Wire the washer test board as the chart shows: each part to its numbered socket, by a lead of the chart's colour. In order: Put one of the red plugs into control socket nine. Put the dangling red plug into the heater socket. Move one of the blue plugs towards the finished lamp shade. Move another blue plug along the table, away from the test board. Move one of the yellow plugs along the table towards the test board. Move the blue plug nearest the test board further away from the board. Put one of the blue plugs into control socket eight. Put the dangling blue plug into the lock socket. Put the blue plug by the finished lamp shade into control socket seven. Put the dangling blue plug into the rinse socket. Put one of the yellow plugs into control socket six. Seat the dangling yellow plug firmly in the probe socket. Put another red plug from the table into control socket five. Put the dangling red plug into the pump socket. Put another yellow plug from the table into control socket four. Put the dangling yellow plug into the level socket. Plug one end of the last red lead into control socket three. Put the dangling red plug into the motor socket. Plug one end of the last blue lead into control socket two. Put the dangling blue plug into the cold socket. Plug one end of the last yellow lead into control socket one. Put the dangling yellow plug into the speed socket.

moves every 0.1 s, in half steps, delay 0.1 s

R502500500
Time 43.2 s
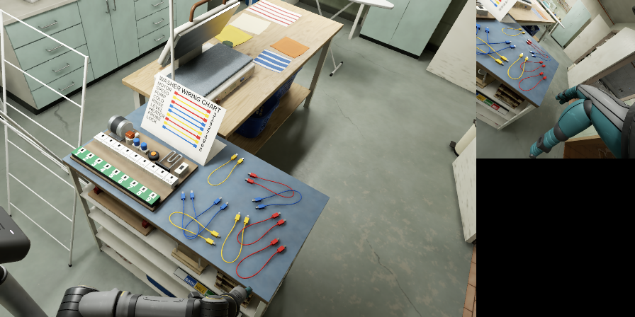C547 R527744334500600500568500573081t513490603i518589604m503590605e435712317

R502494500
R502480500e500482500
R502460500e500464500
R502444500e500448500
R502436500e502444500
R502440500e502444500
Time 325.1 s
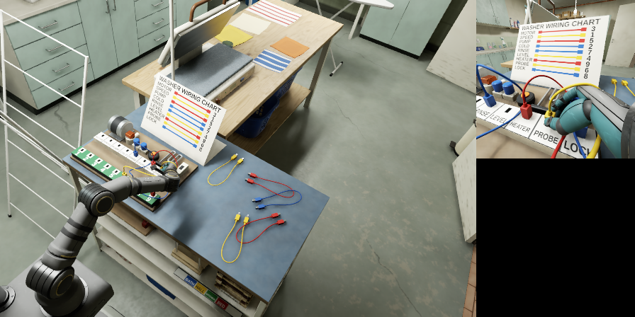C547 R451794495440570540555500584008t514529604i517549605m505550604e417729405

R500518498
R500512498
R500506500
R500500502
R500494502
R500494502
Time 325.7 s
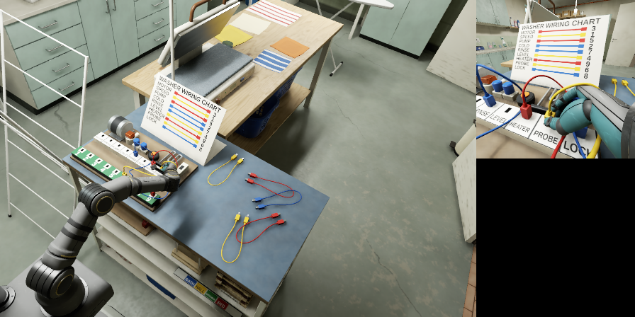C547 R451794495440570539555500584008t514529604i517549605m505550604e417729405

hold
Rt504532483i499477488m500488495
Rt503526489i499481492m500491497
Rt504529486i499479490m499490496
Rt504532483i497477489m499488495
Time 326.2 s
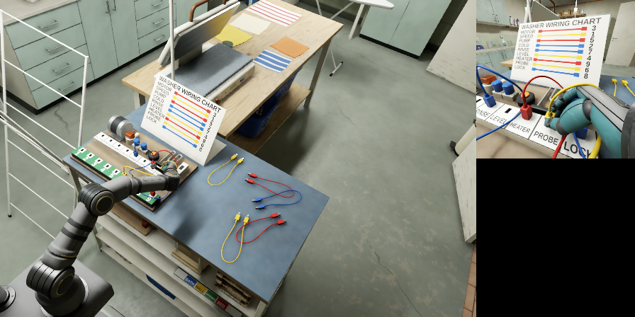C547 R451793496440570539555501584008t513529604i519549606m505550605e416729405

Rt502518493i497489495m500494497
Rt501500500i501500500m501500500
Rt501499500i501501500m501501500
Rt501499500i501502500m501502500
Rt501499500i500502500m501502500
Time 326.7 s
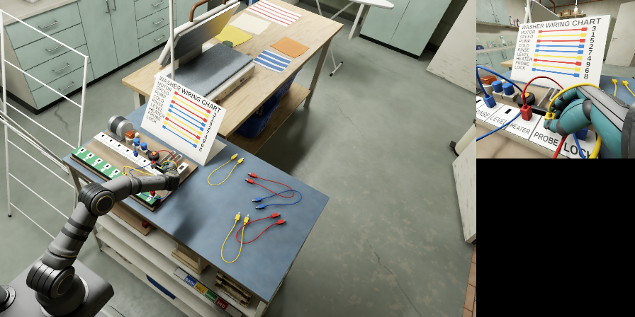C547 R451793496440570539555501584012t512526605i519550606m504551605e416729405

Rt501498500i500503500m501503500
Rt500492500i500508500m500508500
Rt500488500i499513500m499513500
Rt500487500i499514500m499514500
Rm499508500
hold
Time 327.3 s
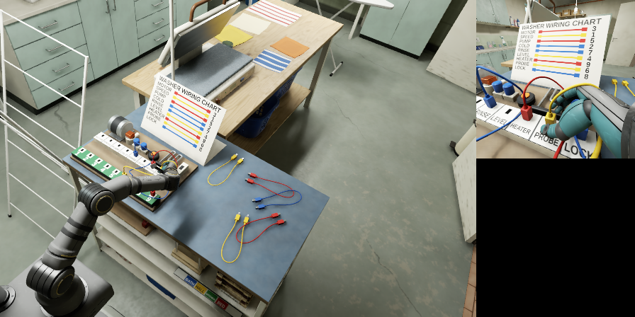C547 R451793496440570539555501584036t513515605i519564606m504565606e416729405

hold
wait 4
R504498499
R507494495
R510490490
R509486483
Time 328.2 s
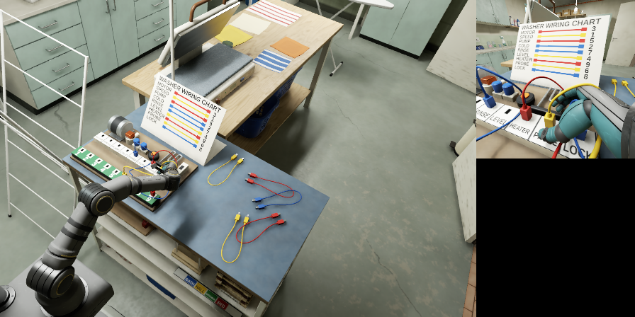C547 R452793496440570538555501584045t513510605i518568606m503568606e417729405

R509486475
R504486468
R499484463
R494484460
R492482460i499500500
